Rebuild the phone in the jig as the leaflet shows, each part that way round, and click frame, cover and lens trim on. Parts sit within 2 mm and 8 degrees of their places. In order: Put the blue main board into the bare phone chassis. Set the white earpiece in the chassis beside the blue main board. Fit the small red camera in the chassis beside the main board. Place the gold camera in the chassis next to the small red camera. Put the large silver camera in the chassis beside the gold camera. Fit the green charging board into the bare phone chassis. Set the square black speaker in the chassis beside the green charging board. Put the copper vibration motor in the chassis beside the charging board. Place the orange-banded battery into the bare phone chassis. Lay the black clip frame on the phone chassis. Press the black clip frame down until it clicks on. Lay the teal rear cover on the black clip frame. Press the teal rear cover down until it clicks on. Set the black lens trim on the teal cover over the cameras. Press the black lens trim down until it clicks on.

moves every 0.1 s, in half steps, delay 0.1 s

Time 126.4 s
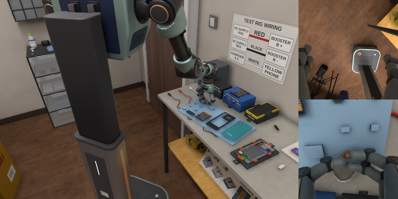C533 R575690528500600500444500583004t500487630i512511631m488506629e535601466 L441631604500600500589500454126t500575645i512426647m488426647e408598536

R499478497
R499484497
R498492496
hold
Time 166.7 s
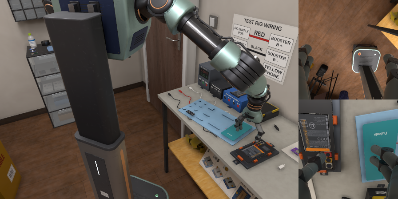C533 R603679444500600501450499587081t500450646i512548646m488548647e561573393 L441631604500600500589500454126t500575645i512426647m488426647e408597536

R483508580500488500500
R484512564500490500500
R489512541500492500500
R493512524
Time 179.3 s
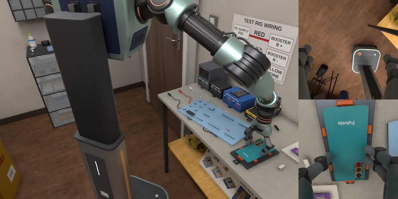C533 R607682424500600500459500591055t500463646i512536647m488536647e561567389 L441631604500600500589500454126t500575645i512426647m488426647e408597536

Rt500477503i500521502m500523503
Rt500468500i500530500m500532500
Rt500476498i500527498m500524498
Rt500486497i500517497m500515497
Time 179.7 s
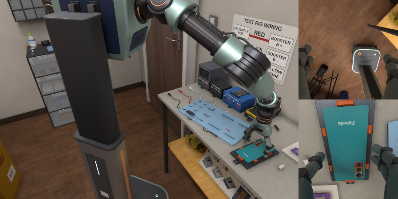C533 R606682424500600500459500591100t500441649i512557650m488559650e561567389 L441631604500600500589500454126t500575645i512426647m488426647e408597536

Rt500493498
hold
Rt500498499
R496494502500498500500t500508500i500492500m500493500
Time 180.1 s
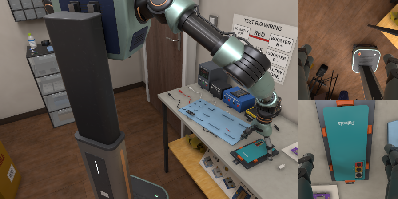C533 R607682424500600500459500591126t500425646i512573647m488573647e561567389 L441631604500600500589500454126t500575645i512426647m488426647e408597536

R493490507500494500500t500512500i500488500m500489500
R484484516500488500500t500511499i500489499m500490499
R475480527500482500500t500508499i500490499m500491499
R467482538500476500500t500506499i500489499m500490499
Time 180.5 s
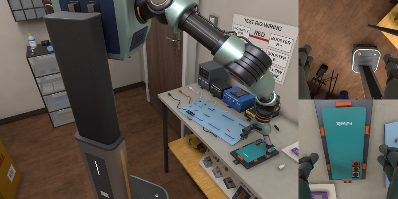C533 R605681425500600500456500590109t500436646i512562647m488563647e562566389 L441631604500600500589500454126t500575645i512426647m488426647e408598536

R461488548500470500500t500505500i500488500m500489500
R456494555501464498500t500506500i500487499m500488500
R453496560500462500500t500507500i500487494m500488497
R451498563500460500500t500508500i500487489m500488492
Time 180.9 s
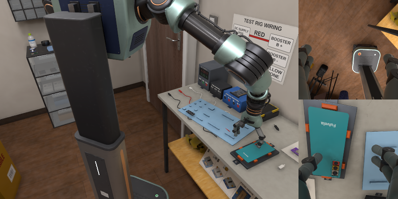C533 R598679435500600500438500579088t500444646i512548646m488550647e562566389 L441631604500600500589500454126t500575645i512426647m488426647e408597536

R451498563500460500500t500509500i500487486m500487485
R449498562500460500500t500509496i500489490m500489487
R451498563500460500500t500509493i500495495m500490492
R449498565500460500500t500509490i500498499m500497498
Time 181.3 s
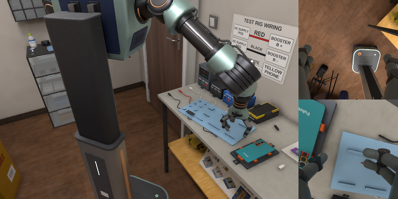C533 R589678448500600500418500558060t500454645i512530632m488532633e556576391 L441631604500600500589500454126t500575645i512426647m488426647e408598536

R449498565500460500500t500512488i500497500m500496500
R449498562500460500500t500511491m500498500
R451498563500460500500t500507496i500499500m500499500
R451498563500460500500t500500502i500495498m500495498
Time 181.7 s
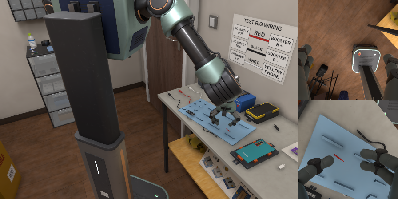C533 R579679462500600500405500532041t500469631i512527631m488527631e547588396 L441631604500600500589500454126t500575645i512426647m488426647e408598536

R452498561500460500500t500494503i500499500m500499500
R449498562500460500500t500502498
R452498561500462500500i500502501
R451498563500460500500m500501500
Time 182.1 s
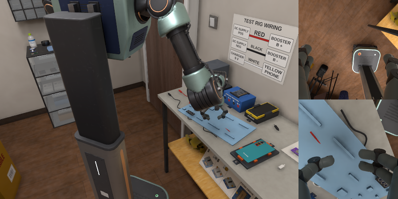C533 R569678475500600500400500504039t500468632i512525630m488525631e536599405 L441631604500600500589500454126t500575645i512426647m488426647e408598536

R451498563500460500500
R449500562500460500500t500501500
R452502561501460498500
R453506560501460498500
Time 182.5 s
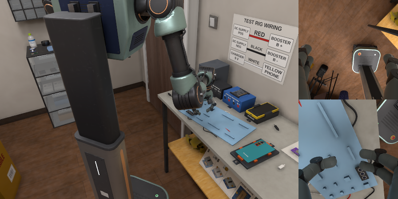C533 R559679488500600500403500475036t500473629i512526631m488526631e525607418 L441631604500600500589500454126t500575645i512426647m488426647e408598536

R456510555500464500500
R462516547500470500500
R469518539500476500500
R477518528500482500500
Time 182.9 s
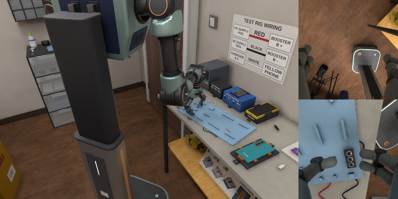C533 R550681500500600500413500451036t500473629i512526631m488526631e514610430 L441632604500600500589500454126t500575645i512426647m488426647e408598536

R486516517502488501500
R493514507502494501500
R497510501
hold
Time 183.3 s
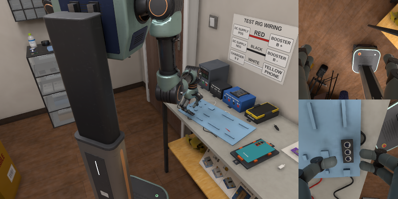C533 R547685505500600500418500443036t500473629i512526631m488526631e511611435 L441632604500600500589500454126t500575645i512426647m488426647e408598536

R499502497
hold
hold
hold
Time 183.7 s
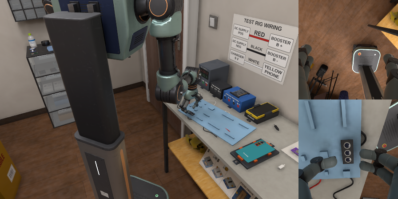C533 R547686505500600500418500443036t500473629i512526631m488526631e511611435 L441632604500600500589500454126t500575645i512426647m488426647e408598536

hold
hold
R502498497
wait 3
R498512499t500505500i500495500m500495500
R498526499
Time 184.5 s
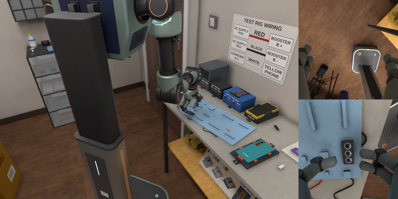C533 R547686505500600500418500443036t500473629i512526631m488526631e511611435 L441632604500600500589500454126t500575645i512426647m488426647e408598536

R499528497i500495500m500495500
R499518497t500503500i500495500m500495500
Ri500495500m500495500
Rt500503500i500495500m500495500
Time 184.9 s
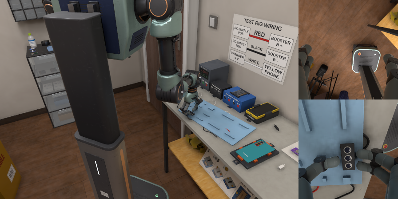C533 R547690505500600500418500443025t500478630i512520631m488520631e512611436 L441632604500600500589500454126t500575645i512426647m488426647e408598536

Rt500503500i500495500m500495500
Rt500504500i500495500m500495500
Rt500504500i500495500m500495500
Rt500501499i500499499m500499499
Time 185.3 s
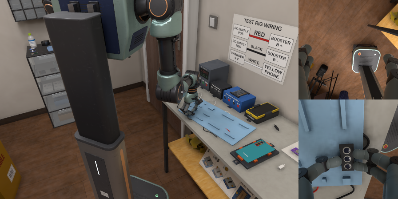C533 R547691505500600500418500443017t500481630i512515631m488515631e511611436 L441631604500600500589500454126t500575645i512426647m488426647e408598536

Rt500503497i500497498m500498498
hold
Rt500505497i500496498m500496498
Rt500505498
hold
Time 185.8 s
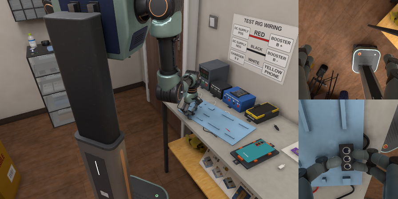C533 R547691505500600500418500443017t500480630i512515631m488515631e511611436 L441632604500600500589500454126t500575645i512426647m488426647e408598536

hold
R499494497
R499488497
R499480497
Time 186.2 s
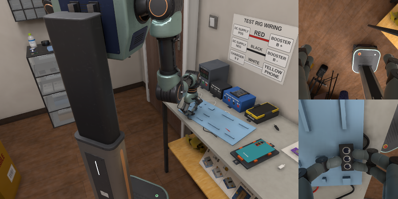C533 R547690505500600500418500443017t500480630i512515631m488515631e511611436 L441632604500600500589500454126t500575645i512426647m488426647e408598536

R498478499
R500484500
hold
hold
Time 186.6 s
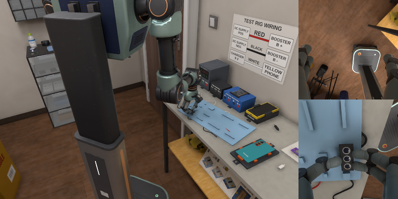C533 R547687504500600500418500443017t500480630i512515631m488515631e511611435 L441632604500600500589500454126t500575645i512426647m488426647e408598536

hold
R507492490500504500500
R515486481500510500500
R529480467500522500500
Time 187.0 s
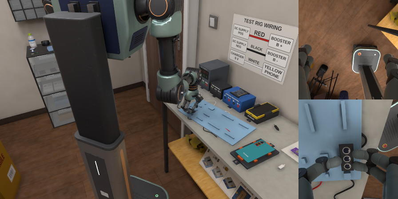C533 R548686504500600500417500445017t500480630i512515631m488515631e512611435 L441632604500600500589500454126t500575645i512426647m488426647e408598536

R544478455500532500500
R557482440500542500500
R568486430500550500500
R574492425500554500500
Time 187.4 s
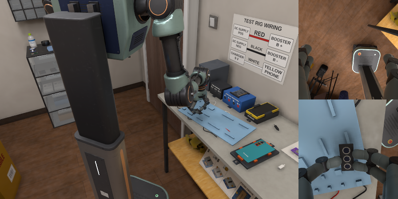C533 R558682493500600500406500467017t500480630i512515631m488515631e520609426 L441632604500600500589500454126t500575645i512426647m488426647e408598536

R579496421500556500500
R582498417500560500500
R580498416500560500500
R582498417500560500500
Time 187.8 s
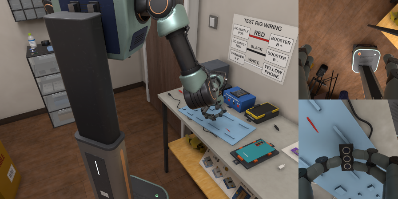C533 R574682477500600500400500508017t500481630i512515631m488515631e536602412 L441631604500600500589500454126t500575645i512426647m488426647e408598536

R582498417500560500500
R579498418501560498500
R581498415501560498500
R580498416500560500500
